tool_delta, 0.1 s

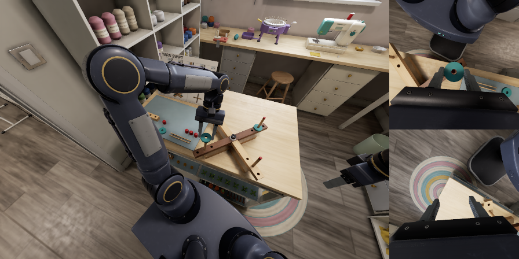R 471 441 113, 0 100 0, -98 0 -22, 70. L 51 473 315, -11 91 -40, -97 -1 25, 46. Base. Head 37 54. Camera 674, 0 81 59, 100 0 0

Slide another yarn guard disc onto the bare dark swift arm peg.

R500500500 L497500505500500500491 B500500500
